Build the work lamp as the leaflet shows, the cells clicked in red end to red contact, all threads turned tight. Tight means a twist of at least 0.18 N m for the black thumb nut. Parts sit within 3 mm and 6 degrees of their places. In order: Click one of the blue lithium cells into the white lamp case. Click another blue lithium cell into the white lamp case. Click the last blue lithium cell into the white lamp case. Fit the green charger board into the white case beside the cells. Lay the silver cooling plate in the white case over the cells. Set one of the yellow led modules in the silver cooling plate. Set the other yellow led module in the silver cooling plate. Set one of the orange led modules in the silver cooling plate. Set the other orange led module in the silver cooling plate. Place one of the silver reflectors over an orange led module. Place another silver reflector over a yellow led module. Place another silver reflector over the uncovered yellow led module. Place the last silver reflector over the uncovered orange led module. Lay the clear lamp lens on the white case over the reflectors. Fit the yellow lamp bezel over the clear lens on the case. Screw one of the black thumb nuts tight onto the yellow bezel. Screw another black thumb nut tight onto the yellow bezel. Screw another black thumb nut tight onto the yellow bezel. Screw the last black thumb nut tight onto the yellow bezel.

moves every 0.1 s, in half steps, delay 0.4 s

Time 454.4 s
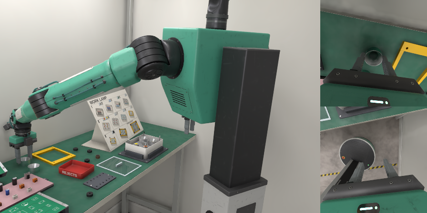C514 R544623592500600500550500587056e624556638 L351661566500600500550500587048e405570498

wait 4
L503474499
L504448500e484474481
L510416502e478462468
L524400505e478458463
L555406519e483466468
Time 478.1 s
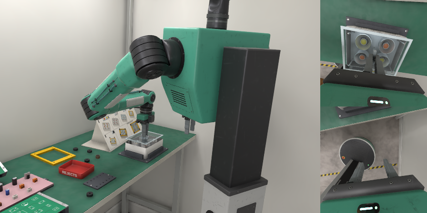C514 R544623592500600500550500587056e624556638 L490643620501600499550500587007e438583542

L499510497
L501510498
L501510498
L499508497
L500504496
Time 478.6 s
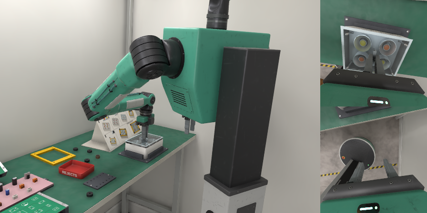C514 R544623592500600500550500587056e624556638 L490646620501600499550500587007e439584542

hold
hold
L499498497
hold
hold
hold
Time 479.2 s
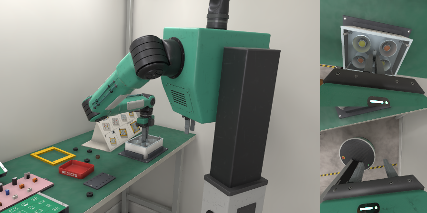C514 R544623592500600500550500587056e624556638 L490647620501600499550500587007e439585542

L499498497500500500511
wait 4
L499484497
L495464496
L470458484502492501500
L435466468500482500526
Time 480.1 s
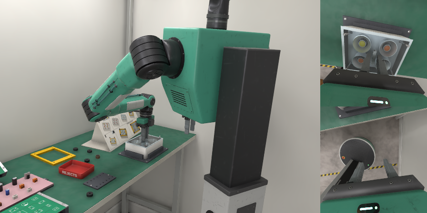C514 R544623592500600500550500587056e624556638 L490647620501600499550500587018e439585542

L407488458501468498500
L392506452501454498500e443500431
L386520450500444500500e449502427
L388520452500442500500e455502427
L388522450500442500500
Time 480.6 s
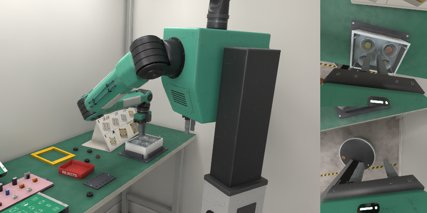C514 R545623592500600500550500587056e624556638 L481640616501600500542500591018e430583534

L388520450500442500500
L388522452499442502500
L388522452499444502500
L390520453500444500500e475492443
L388520452500442500500e478488446
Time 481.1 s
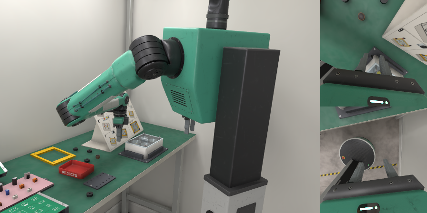C514 R544623592500600500550500587056e624556638 L451645604502600500492500600044e418584514

L388520450500442500500e482492452
L388520450500442500500e487494456
L392520452500448500500e490494466
L397518456499458502500e491492473
L416516463501474503500e492492482
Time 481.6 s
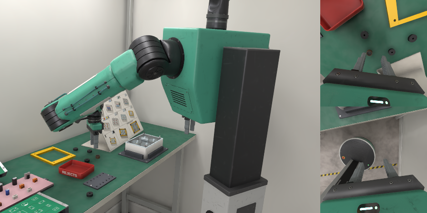C514 R544623592500600500550500587056e624556638 L424650593502600500447501585044e413583501

L440510472502488501500
L467504485500496500500
L488500493
hold
hold
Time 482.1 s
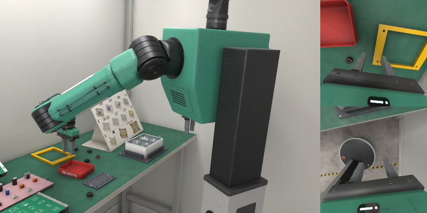C514 R544623592500600500550500587056e624556638 L395657581501600501417501556044e410580490

hold
hold
hold
L504496501
hold
hold
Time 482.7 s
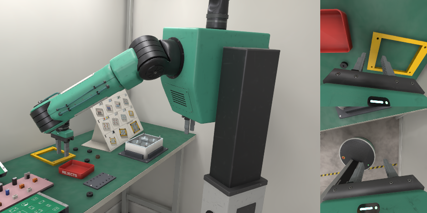C514 R544623592500600500550500587056e624556638 L392657580501600501416501555044e410580490

hold
L503514499
L504530501499500502500
L504536501
L502530501
L501518498
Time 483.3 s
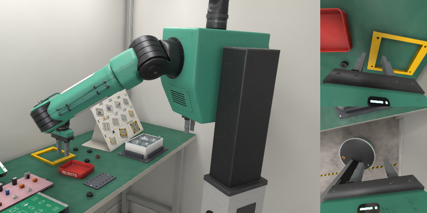C514 R544623592500600500550500587056e624556638 L392658580501600501416501555044e410580491

hold
hold
L503498499502500501460
L503498499502500501460
L501498498500500500466
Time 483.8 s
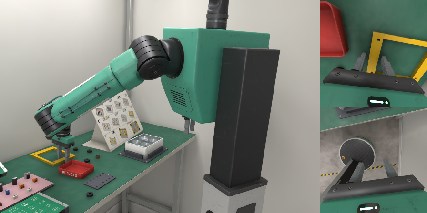C514 R544623592500600500550500587056e624556638 L393665581501600500416501555044e412583493

hold
hold
hold
L503474497
L511452494500504500500
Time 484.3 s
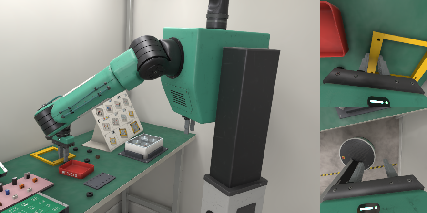C514 R544623592500600500550500587056e624556638 L393665580501600501416500555025e412583493

L541438482500518500500
L576438465500534500500
L597442454500544500500e480474445
L609446452500550500500e484474453
L613452456498554499500e489480468
L617454464498556499500
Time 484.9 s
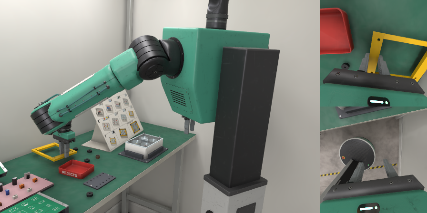C514 R544623592500600500550500587056e624556638 L398655578500600501422500562025e409579485

L620456478499556497500
L621460493499558497500
L621464515498560499500
L619472535500560500500e517524577
L608482559500556500500e524526599
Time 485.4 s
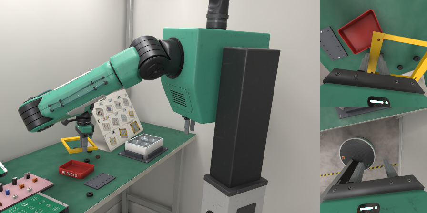C514 R544623592500600500550500587056e624556638 L427642567500600501458500591025e406575477

L598492579501554498500e533528614
L584502594501548498500e542526619
L572510603500542500500e547518617
L561514603502536501500e551512612
L553514596503532499500e551506597
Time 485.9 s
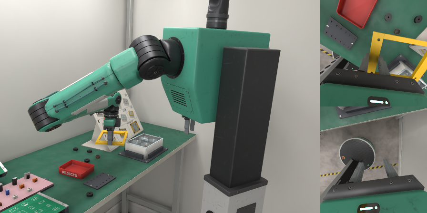C514 R544623592500600500550500587056e624556638 L456635575501600500510500599025e411581497

L541512576503526499500e541502576
L529506552502518501500
L515504523502510501500
L504498506
L499498497
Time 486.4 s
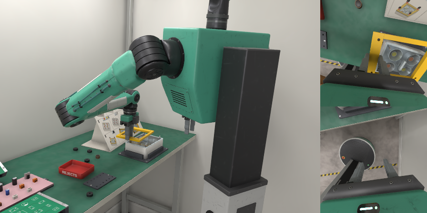C514 R544623592500600500550500587056e624556638 L473639602501600499544500590025e424584524

hold
hold
hold
L499498497
hold
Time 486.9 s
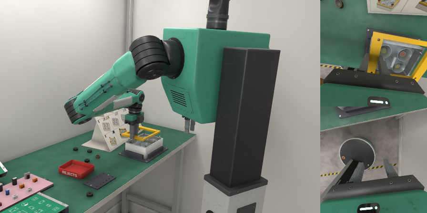C514 R544623592500600500550500587056e624556638 L476639607501600500550500587025e426584528

L499498497
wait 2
L501500496
L507500494501500498500
L510498491
L510498491
L510498491
L510498491
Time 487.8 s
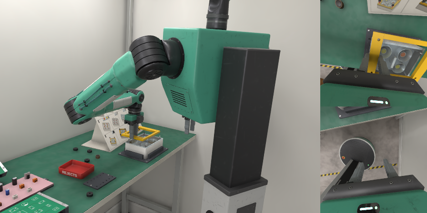C514 R544623592500600500550500587056e624556638 L476640607501600500550500587025e426584527

L510498491
L510500491
L510500491
L509498493
L507502494
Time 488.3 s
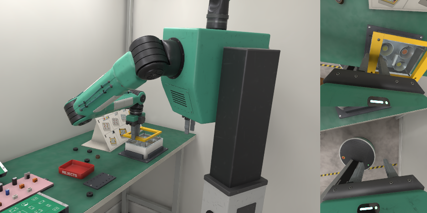C514 R544623592500600500550500587056e624556638 L478640605502600500550499587025e426585527

L504506495
L501510496
L501510498
L501510498
L501510498
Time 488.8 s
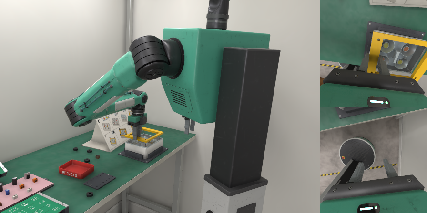C514 R544623592500600500550500587056e624556638 L481641603502600500550499587025e427586526

L499510497
L499510497
L499510497
L501510498
L501510498
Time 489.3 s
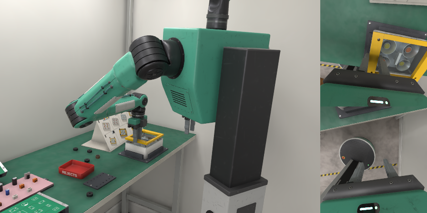C514 R544623592500600500550500587056e624556638 L481644603502600500550499587025e428587526

L501510498
L501506498
hold
hold
L501498498
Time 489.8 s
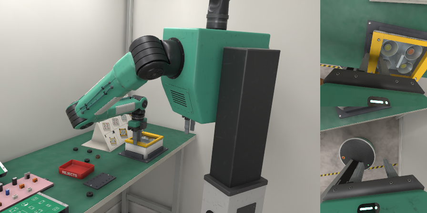C514 R544623592500600500550500587056e624556638 L481647603502600500550499587025e428588525

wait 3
L499498497500500500511
hold
L499496497
L500480496
L497462490
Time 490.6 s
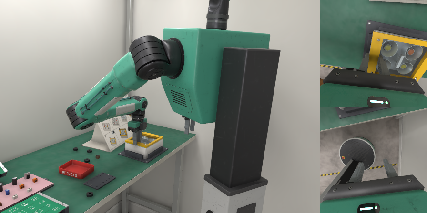C514 R544623592500600500550500587056e624556638 L481647603502600500550499587029e428588525

L487458463
L473468425500498500506
L461490397500494500500
L456510387500490500500e450492397
L455520384498490499500
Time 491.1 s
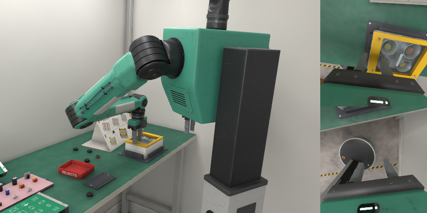C514 R544623592500600500550500587056e624556638 L480642602501600500550499587036e426586523

L457520385498490499500
L455522384500490500500
L457522385500490500500
L455520384500490500500
L457520385500490500500e473446391
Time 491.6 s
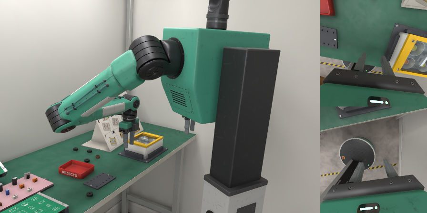C514 R544623592500600500550500587056e624556638 L469642575502600500544499590042e413584496

L457520385500490500500
L457520385498490499500
L457520385498490499500
L457520385499490502500
L460520388499492502500
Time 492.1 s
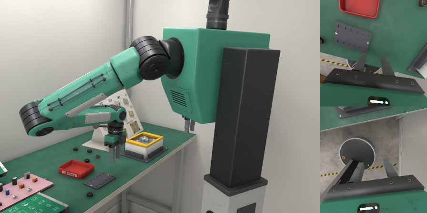C514 R544623592500600500550500587056e624556638 L458648545502600501535499593042e406572465

L462518398500494500500
L468514417500496500500
L478508440
L491504469
L498500489
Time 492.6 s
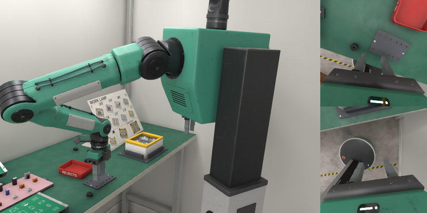C514 R544623592500600500550500587056e624556638 L446654515502600500527499596042e405551443

hold
hold
hold
hold
hold
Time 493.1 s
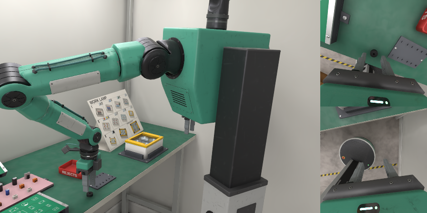C514 R544623592500600500550500587056e624556638 L442656504502600500526499597042e405545439

L504498501
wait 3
L504516500500498500500
L504532500
L504538500
L502532501
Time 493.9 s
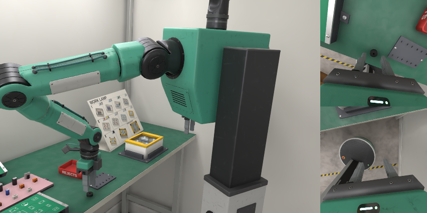C514 R544623592500600500550500587056e624556638 L442656505502600500526499597042e405545439

L502520501
L503506499
hold
L503496499500500500460
L501498498500500500460
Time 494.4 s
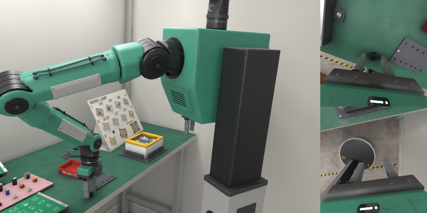C514 R544623592500600500550500587056e624556638 L443663505502600500525499597042e406552441

L500498500500500500460
L503498499500500500475
hold
L503498499
hold
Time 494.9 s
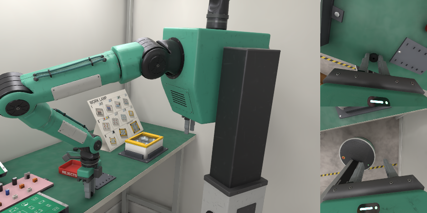C514 R544623592500600500550500587056e624556638 L443664505502600500525500597024e406551441

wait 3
L504478501
L507458509499498502500
L523452541499496502500
L543458577500494500500e497548542
L556466599500492500500e499574564
L558470606500492500500
L560472607500492500500
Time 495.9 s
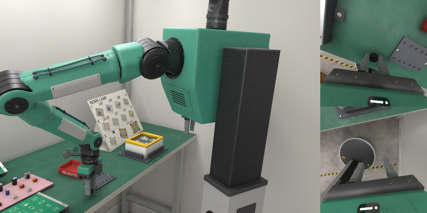C514 R544623592500600500550500587056e624556638 L444658506501600500524500597024e405551441

L558472606502492501500
L558472606502492501500
L558472604500490500500e524570610
L558472604500490500500e528562616
L558474606502492501500e534554616
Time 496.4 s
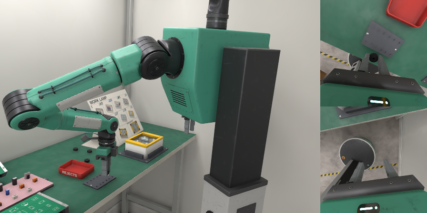C514 R544623592500600500550500587056e624556638 L457650533502600500518500598024e407572461

L560474607502492501500e543546617
L558472604500492500500e547538617
L558472604500492500500e550530616
L558474604502492501500e553520613
L555474601502492501500e553510606
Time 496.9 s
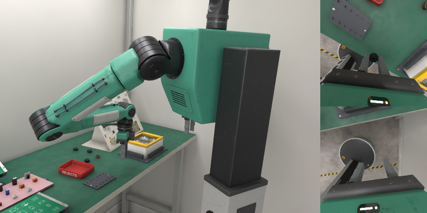C514 R544623592500600500550500587056e624556638 L472643561501600500510500600024e415588491

L550476592503492499500
L538480573503494499500
L528486549502496501500
L514492525
hold
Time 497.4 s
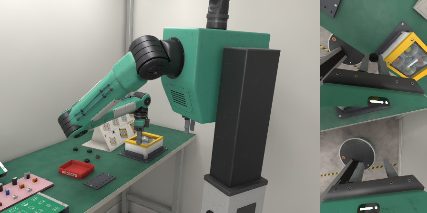C514 R544623592500600500550500587056e624556638 L487637589501600500502500600024e429593519

hold
hold
hold
hold
L497498497
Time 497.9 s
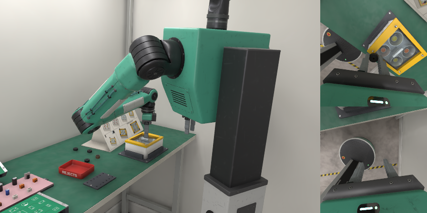C514 R544623592500600500550500587056e624556638 L492634598501600500500500600024e434593526

hold
hold
hold
L502516494499500497500
L503530493
L503534493
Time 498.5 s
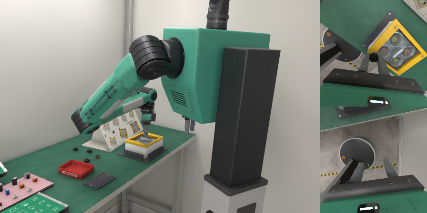C514 R544623592500600500550500587056e624556638 L491634598501600501500499600024e433593526

L501530496
L501524498
L501518498
L501512498
hold
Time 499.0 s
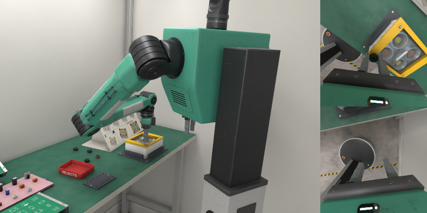C514 R544623592500600500550500587056e624556638 L492641597502600500500500600024e434595524

hold
L499504497
L499498497
L499496497
L501496498
L501498498e498494506
